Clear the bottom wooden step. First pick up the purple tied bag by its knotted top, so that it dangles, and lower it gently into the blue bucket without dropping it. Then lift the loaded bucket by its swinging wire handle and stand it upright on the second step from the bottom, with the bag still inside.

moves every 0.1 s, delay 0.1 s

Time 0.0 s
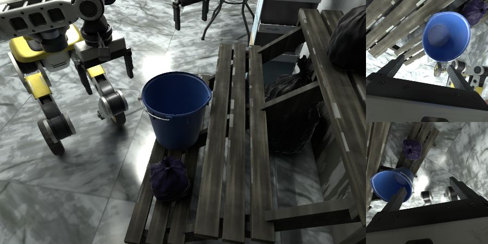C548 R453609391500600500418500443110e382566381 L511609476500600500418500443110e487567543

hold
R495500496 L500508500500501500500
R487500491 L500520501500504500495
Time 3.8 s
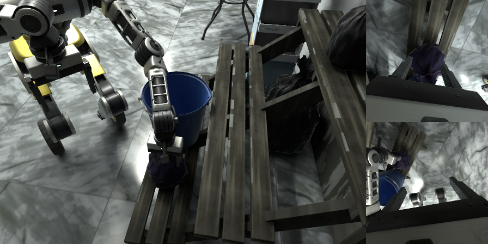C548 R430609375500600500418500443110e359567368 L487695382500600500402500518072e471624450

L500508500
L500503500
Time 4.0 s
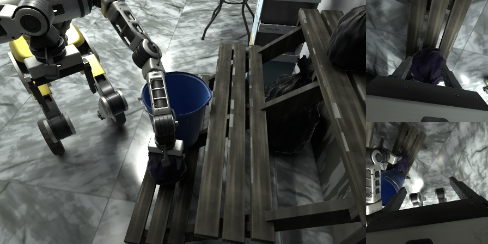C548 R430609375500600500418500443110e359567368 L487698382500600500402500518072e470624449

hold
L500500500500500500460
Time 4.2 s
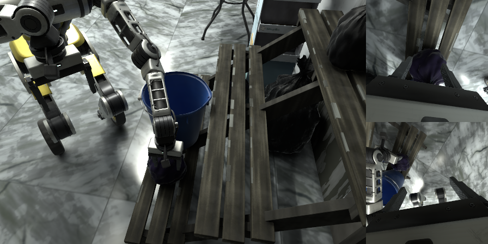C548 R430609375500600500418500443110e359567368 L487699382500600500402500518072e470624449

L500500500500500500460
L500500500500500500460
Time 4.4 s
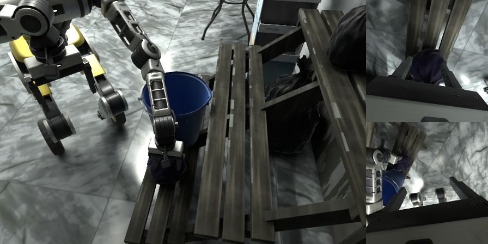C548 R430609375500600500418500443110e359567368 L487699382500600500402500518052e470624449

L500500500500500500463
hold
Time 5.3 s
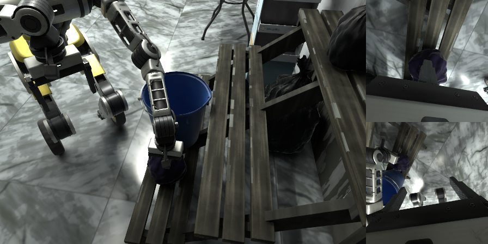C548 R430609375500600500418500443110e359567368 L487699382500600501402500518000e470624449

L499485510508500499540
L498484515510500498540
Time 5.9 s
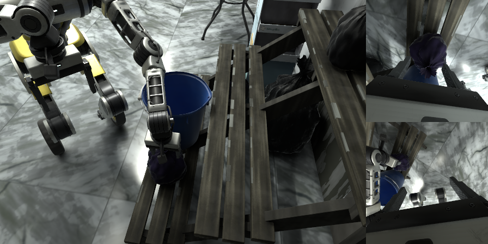C548 R430609375500600500418500443110e359567368 L485690392505597523402500518078e473623450

L498513519506500499500
L499519512503500500500e500505504
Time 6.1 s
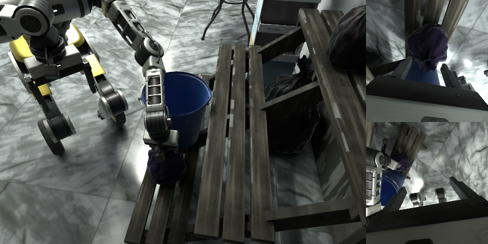C548 R430609375500600500418500443110e359567368 L485691397505596529402500518074e473625452

L500518507e498503501
L501512504
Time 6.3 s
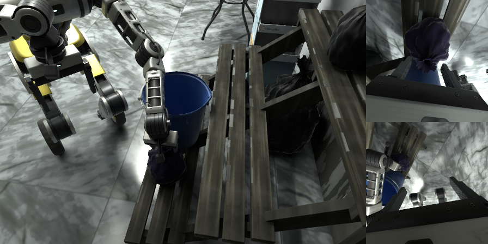C548 R430610375500600500418500443110e359567368 L485696399506595531402500518074e473625452

L500507502
hold
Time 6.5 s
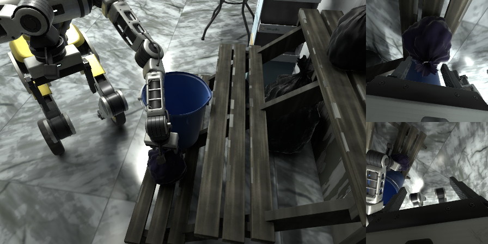C548 R430609375500600500418500443110e359567368 L485698400505595531402500518074e472626452

hold
L500500500500500500460
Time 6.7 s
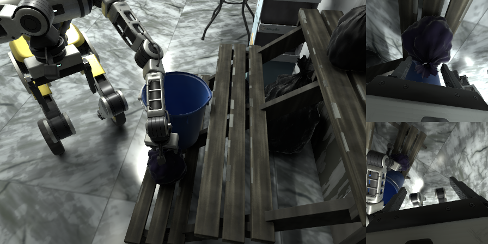C548 R430609375500600500418500443110e359567368 L485698400505595531402500518074e472626452

L500500500500500500460
L500500500500500500460
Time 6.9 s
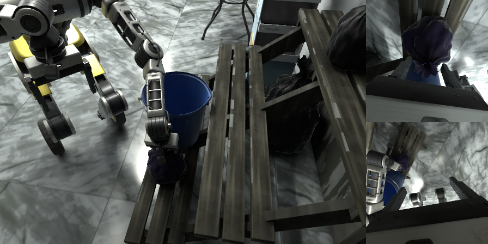C548 R430609375500600500418500443110e359567368 L485698400505595531402500518051e472626452

L500500500500500500460
L500500500500500500490
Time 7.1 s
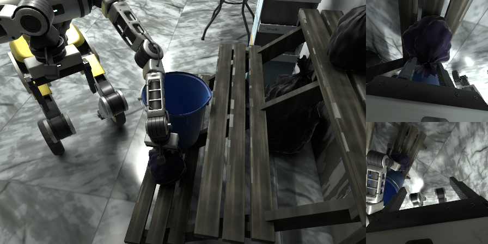C548 R430609375500600500418500443110e359567368 L485698400505595531402500518048e472626452

L500501500500500500490
L500501500500500500490
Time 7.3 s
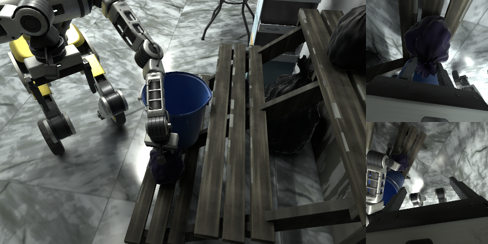C548 R430609375500600500418500443110e359567368 L485698400505595531402500518046e472626452

L500501500500500500490
L500501500500500500490
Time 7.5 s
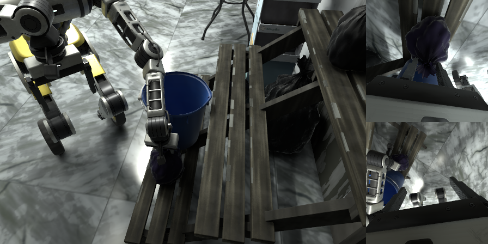C548 R430609375500600500418500443110e359567368 L485698400505595531402499518044e472626452

L500501500500500499490
L500501501500500499490
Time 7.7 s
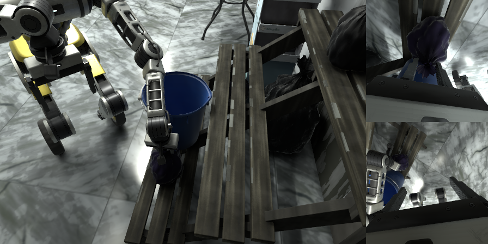C548 R430609375500600500418500443110e359567368 L485698400505595531402500518042e472626452

L500501501500500500490
L500501500500499500490
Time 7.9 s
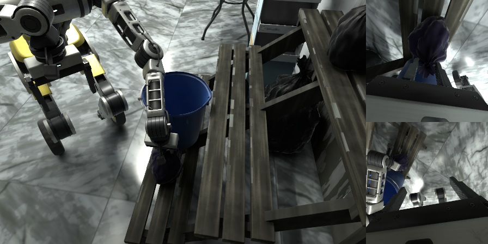C548 R430609375500600500418500443110e359567368 L485698400506595531402500518040e472626452

L499501500500499500490
L500501500500500500490
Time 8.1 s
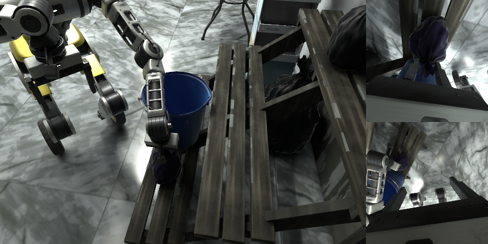C548 R430609375500600500418500443110e359567368 L485698400505595531402500518038e472626452

L500501500500500500490
L500499499500500500490
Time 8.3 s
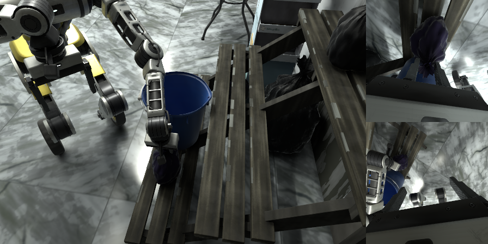C548 R430609375500600500418500443110e359567368 L485698400505595531402500518037e472626452

L499489499500500500490
L499476497500500500490
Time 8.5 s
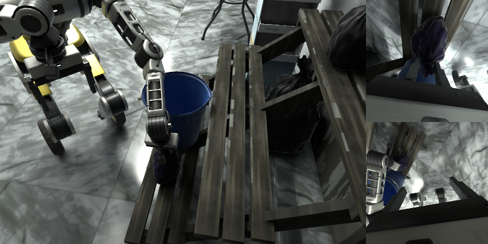C548 R430610375500600500418500443110e359567368 L485697400505595531402499518035e473626452

L500461493
L499451490
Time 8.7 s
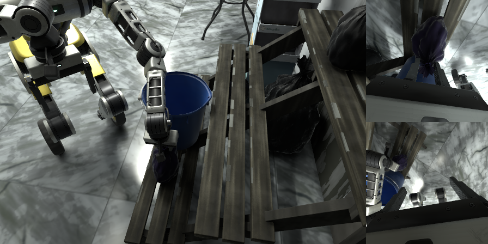C548 R430609375500600500418500443110e359567368 L485689399505595531402500518034e475624453

L498447488
L498447488
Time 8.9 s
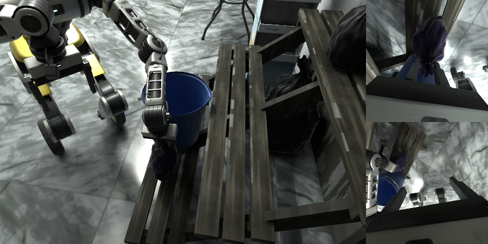C548 R430609375500600500418500443110e359567368 L484678396505595531402500518034e477619451

L498447489e505475492
R500500500 L499446492e508469493
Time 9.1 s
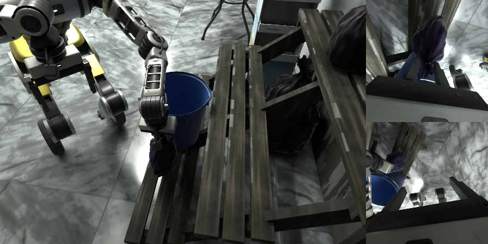C548 R430609375500600500418500443110e359567368 L484667394505595531402500518034e478614449

L500446496500500500490e511464496
L500445498e511460499
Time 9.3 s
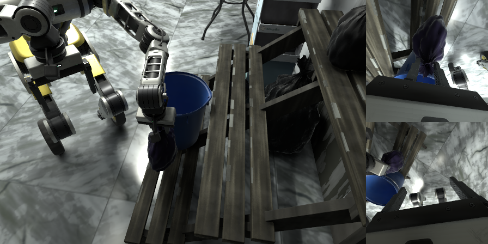C548 R430609375500600500418500443110e359567368 L484655393505595531402500518033e480607448

L500446500e509459499
L500446502e508457502
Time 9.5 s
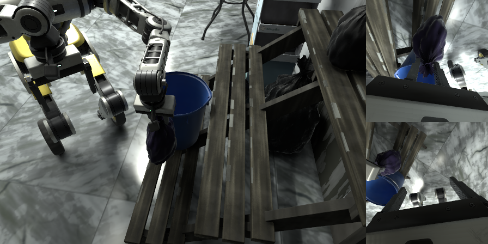C548 R430609375500600500418500443110e359567368 L483643393505595530402499518033e482598448

Re500501500 L502449511e512458510
L504454521e517460522
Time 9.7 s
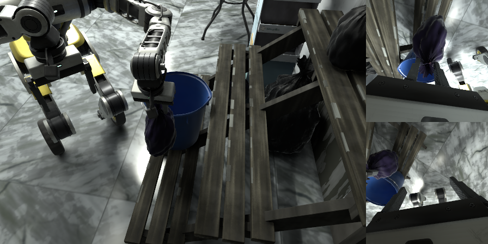C548 R430610375500600500418500443110e360567369 L484632395505595531402499518033e485589450

L507468535e524467535
L508483545e526473544
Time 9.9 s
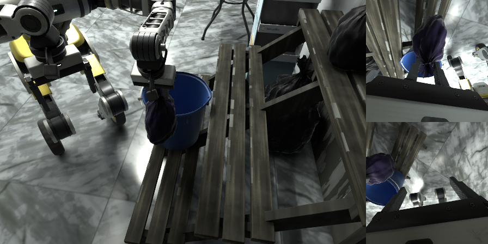C548 R430609375500600500418500443110e359567368 L485625402505595530402500518033e490581457

L509494551500500500500e524475550
L508497552e519476552
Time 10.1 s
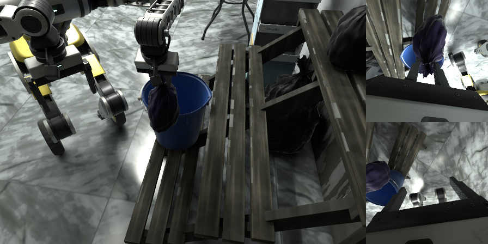C548 R430610375500600500418500443110e359567368 L487623413506595530402500518033e495576468

L508499553e514479552
L509499553e511487552
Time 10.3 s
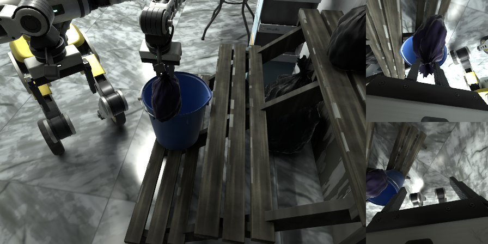C548 R430609375500600500418500443110e359567368 L489623424506595530402500518033e499571479

L509499553e509497552
L508501551e506503551
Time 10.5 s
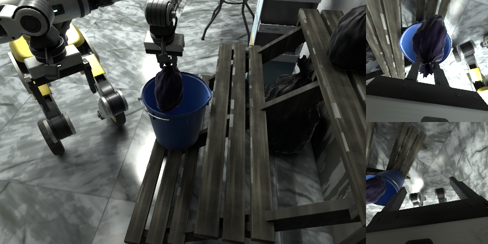C548 R430609375500600500418500443110e359567368 L492623436505595530402500518033e501570491

L508508547
L507515539
